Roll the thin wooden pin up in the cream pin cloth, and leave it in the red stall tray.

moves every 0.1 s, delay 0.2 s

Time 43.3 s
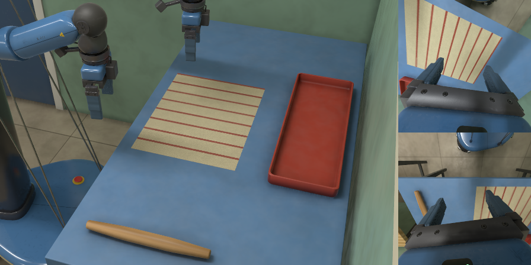C540 R441694504500600500512500599094e368661526 L497694570500600500511500599094e427645608

hold
B501500499
B505501496
L500500500 B509503492
B514505489
B518506486
B522506482
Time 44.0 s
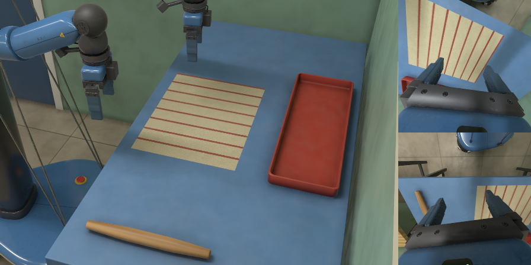C540 R443694503501600500514500599094e371661526 L500694568500600500513500599094e431645607

B526507479
B529508476
B531509474
B533509472
B535510472
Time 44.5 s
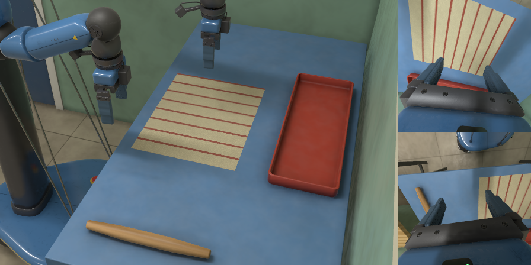C540 R451694498500600500522500598094e381661527 L514694558500600500522500598094e448645603

B536510471
B536510470
B536510470
B536510471
B534510472
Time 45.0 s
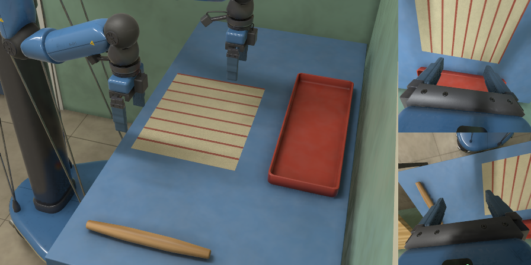C540 R462694491500600500533500594094e395661527 L531694543500600500532500595094e470645595

B532509473
B530508475
B527508478
B523507481
B519506484
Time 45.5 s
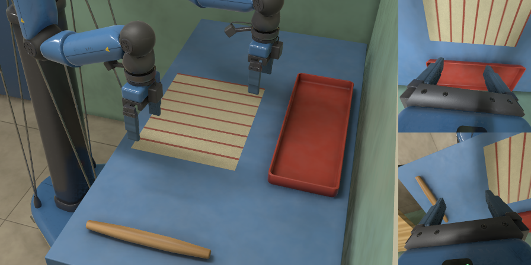C540 R471694483500600500542500591094e408661526 L544694528500600500542500591094e489645586

B515504487
B511503490
B507502494
hold
hold
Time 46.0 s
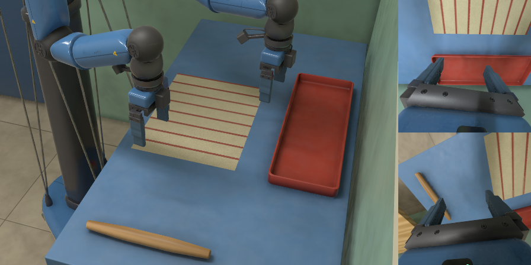C540 R474694479500600500546500589094e413661525 L549694521500600500546500589094e497645581

R499499499500500500466 L497499503500501500460
R499500487499498499500 L489499512500505500460
R499502472499496499500 L480501523500509500460
R498503460500495500500 L473502532500514500500
R498504454500495501500 L467502538500517500460
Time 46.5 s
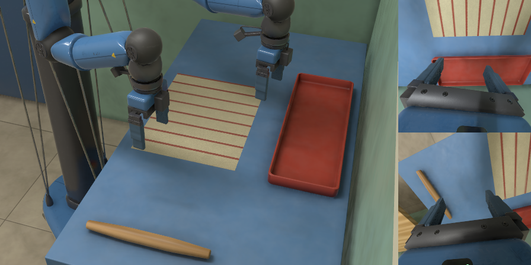C540 R473695473501600499543500590082e415661523 L544694526500600500552500585086e493649586

R498504451500494501500 L465501540500517500460
R498503450500494501500 L464501541501517500473
R497503450500494500500 L464502541501517500500
R497503452499494500500 L464502540500517500500
R498502461499495500500 L465502540500518500500
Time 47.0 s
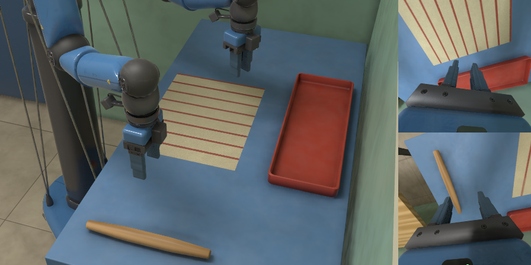C540 R472697446500600501533499594060e426659508 L526695548501600500577500564030e475659606

R499502472499496500500 L465502541500518500500
R500501485 L464502541500517501500
L464501541501517501500
L465501541501517501500
L465502541501517500500
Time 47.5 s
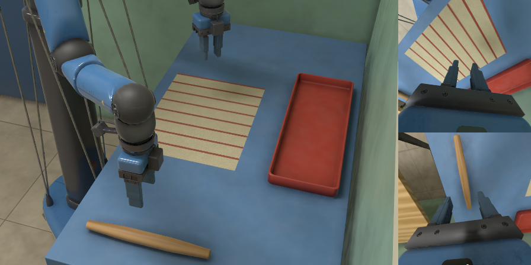C540 R472698433500600500528500596060e430656499 L506696570500600499594500535030e456660629

L465502541501517500500
L466501539501517500500
L472501532500514500500
L479501523500510500500
L489501512
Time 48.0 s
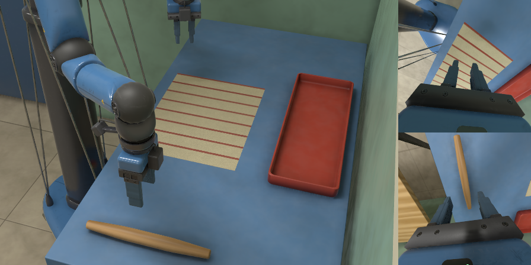C540 R472698433500600500528500596060e430656499 L488696591501600500600499505030e437651652

L497500504
L501500500500500501500
hold
hold
hold
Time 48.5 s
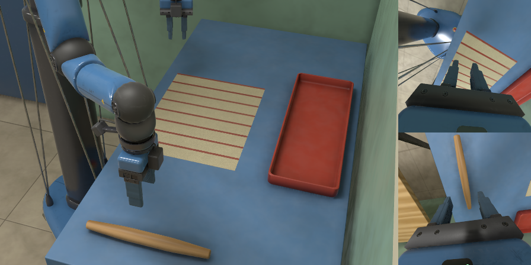C540 R472698433500600500528500596060e430656499 L485697594500600500600500500030e434649655

R499503500e501504499 L499504501e501504501
R500510500e501510499 L499510500e501511501
R500517500e500517500 L500517500e501517501
R500523500e500520500 L501523500e500520500
R500526500e500521500 L500526500e500521501
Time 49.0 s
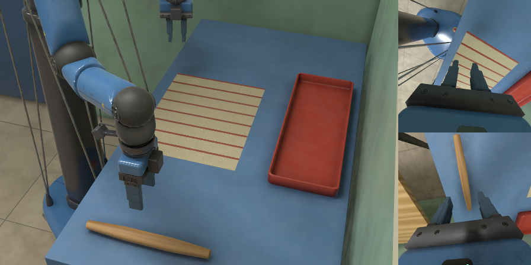C540 R472702433500600500528500596060e430660499 L485701594500600500600500501030e434653655

R500524500e500521500 L500524500e501521501
R500521501e500520500 L500520500e501521500
R500519501e500520500 L500519500e501520500
R500518500e501520499 L500518500e501520501
R500519500e501520499 L500519500e500520501
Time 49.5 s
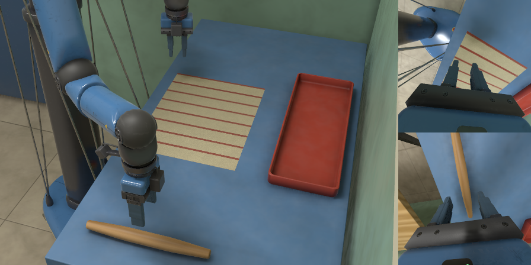C540 R472715433500600500528500596060e430672500 L485714594500600500600500501030e434665655

R500520500e500520500 L500520500e500520501
R500520500e500520500 L500520501e500520500
R499518500e501520499 L500518501e501520500
R499513500e501519498 L500513500e502521500
R500506500e501512499 L500507500e502513500
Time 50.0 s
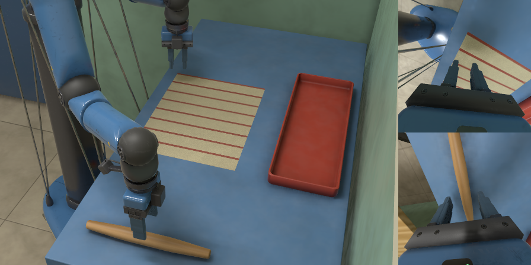C540 R472726433500600500528500596060e430683500 L485725594500600500600500501030e434676655

hold
L500500500
hold
hold
R500509500
R500517501
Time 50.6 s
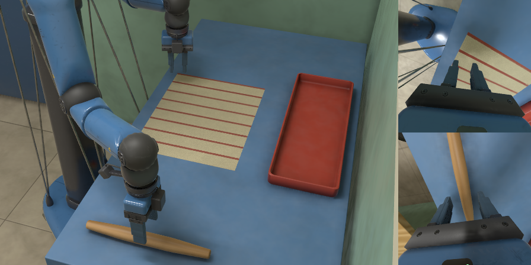C540 R472728433500600500528500596060e430686499 L485727594500600500600500501030e434679655

R500520501
R500520500
R500518500
R500515500
R500508500
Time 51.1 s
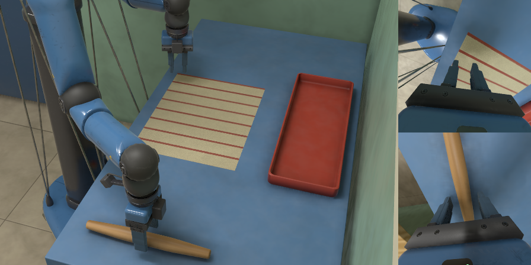C540 R472737434500600500528500596060e429687501 L485727594500600500600500501030e434679655

hold
hold
R500500501500500501460
R500500500500500501460
R500500500500500500460
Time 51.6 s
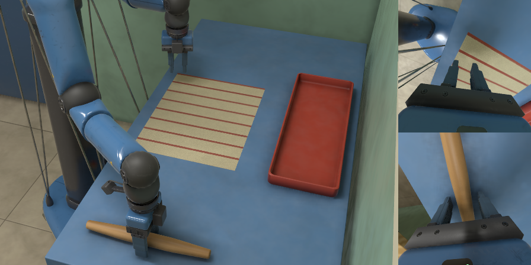C540 R472740434500600500528500596060e429687501 L485727594500600500600500501030e434679655

R500500500500500500460
R500500500500500500462
hold
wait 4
R500485501 L500500500500505500500
R501471504500499500500 L500500500500511500500
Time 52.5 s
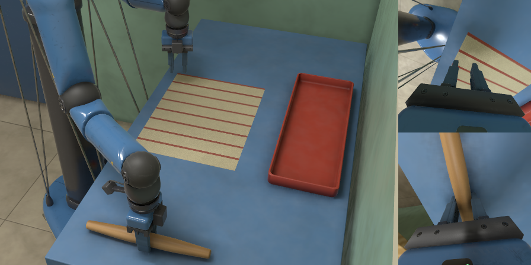C540 R472740433500600500528500596032e429687501 L485727594500600500600500501030e434679655

R503468516500494500500 L500500500500515500500
R505472530500488500500 L500501500500516500500
R506483539501485500500 L500501501500514500500
R507494544501483500500 L500500501500511500500
R508499545500482500500 L500500500500506500500
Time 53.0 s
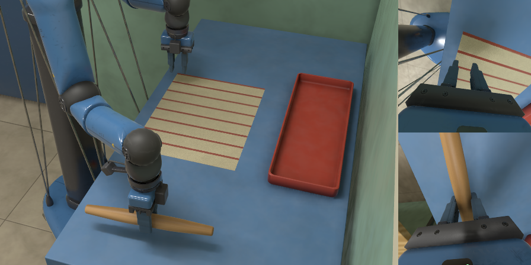C540 R474727442500600499516501599032e427688507 L485727594500600500597500478030e434679655

R508500545500482500500
R507500545501483500500
R507500545501483500500
R508500544500482499500
R508500544500482499500
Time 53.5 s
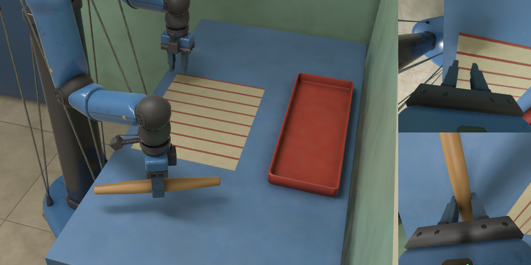C540 R478726467500600500483500598032e420691519 L485727594500600500595500470030e434679655

R508500545501482500500
R508500545501482500500
R508500544500483499500
R508500544500483499500
R508500545501482500500
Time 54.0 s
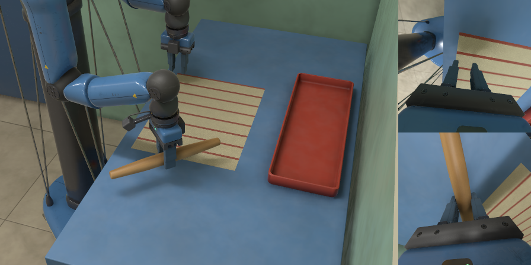C540 R482726492500600499450501587032e412691525 L485727594500600500595500470030e434679655

R508500545501482500500
R508499545501483500500
R508499545501483500500
R509500545501482500500
R509500545501482500500
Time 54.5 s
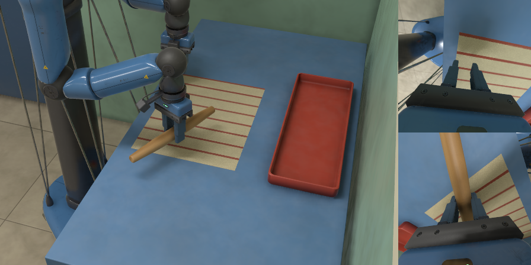C540 R486726517500600499424501565032e410691525 L485727594500600500596500470030e434679655

R509500545501482500500
R509501546501483500500
R509506547501486500500
R508511546500489500500
R507514538500494500500
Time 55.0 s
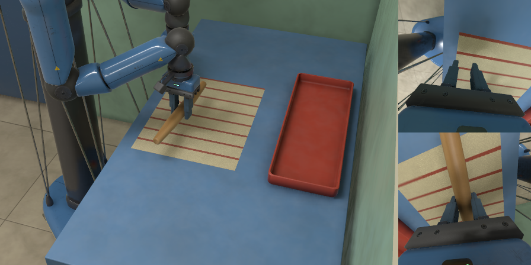C540 R490727542500600500407500537032e416691525 L485727594500600500596500470030e434679655

R505513527501498500500
R503507514
R501502504
hold
hold
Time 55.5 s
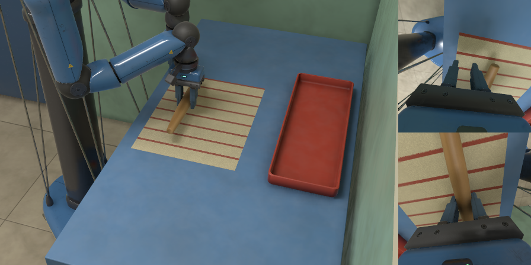C540 R492733557500600500404500529032e420691527 L485727594500600500596500470030e434679655

hold
R501499500
hold
R501499499
hold
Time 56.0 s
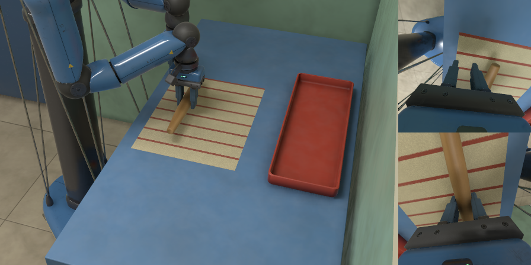C540 R493733556500600500404500530032e420691527 L485727594500600500596500470030e434679655

hold
hold
R500508501 L497505498
R500516501 L494510497
R500517500 L494510497
R500513500500500500518 L495508497
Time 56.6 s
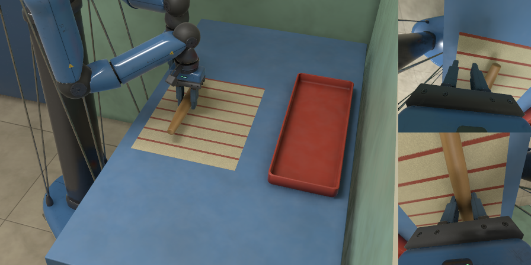C540 R493735556500600500404500530032e420691527 L484729593500600500595500470030e435679656

R499508500 L496505498
hold
hold
hold
hold
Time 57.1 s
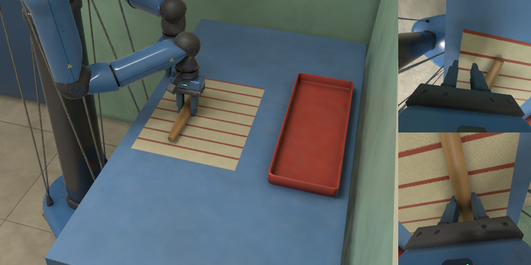C540 R493740556500600500404500530032e419691527 L482732592500600500596500470030e437679658

hold
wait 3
L501500499
hold
hold
hold
